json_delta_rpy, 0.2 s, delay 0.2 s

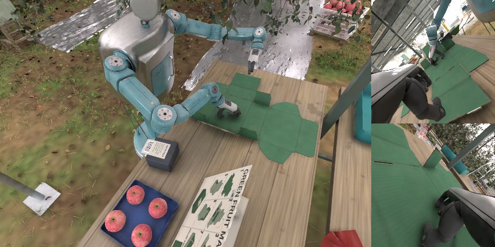R 556 -31 -1, 2 -5 -100, 94 33 1, 30, tips 16 16 107, 16 78 107, 6 44 74. L 571 285 75, 4 -27 -96, -13 95 -28, 26, tips 17 -20 105, 16 -78 108, 6 -44 74. Base. Camera 699 -720 810, -32 54 -78, 89 44 -6

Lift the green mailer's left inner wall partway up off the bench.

{"right": {"grip": 0.35, "index": {"index_x": 0.0, "index_y": 1.1, "index_z": 0.1}}, "left": {"position": {"x": -0.6, "y": 0.4, "z": -19.0}, "rotation": {"roll": -5.4, "pitch": -0.8, "yaw": 0.0}, "grip": 0.31}}
